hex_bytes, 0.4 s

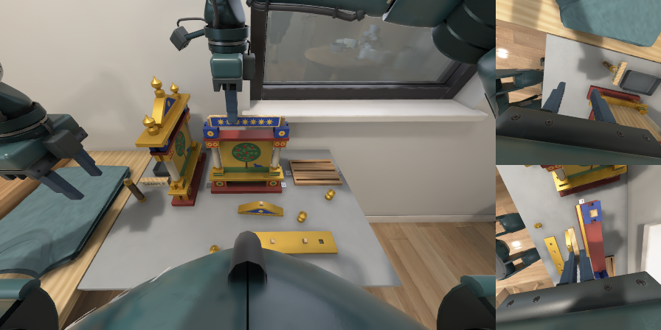R -33 183 331, 0 100 0, 0 0 100, 7. L -328 261 207, 0 100 0, -1 0 100, 48. Base. Head 0 46. Camera 491, 0 72 70, 100 0 0

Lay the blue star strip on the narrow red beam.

7F492F81E7FC7AF801FF18008008008008008008F6800800800800800
